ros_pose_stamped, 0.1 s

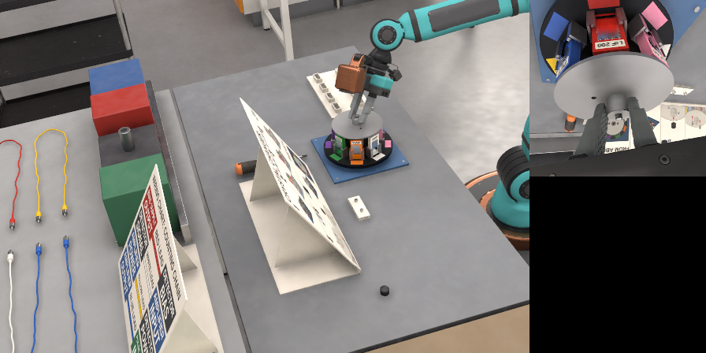R 561 121 979, 39 42 -82, -73 68 0, 25. Camera 632 1678 2041, 10 -78 -62, -99 -3 -12
pose: {position: {x: 0.5606, y: 0.1214, z: 0.9789}, orientation: {x: -0.382, y: 0.873, z: 0.121, w: 0.276}}
gripper: {position: 0.0253}

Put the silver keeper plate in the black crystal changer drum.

pose: {position: {x: 0.5606, y: 0.1213, z: 0.9758}, orientation: {x: -0.382, y: 0.874, z: 0.121, w: 0.276}}
gripper: {position: 0.0003}
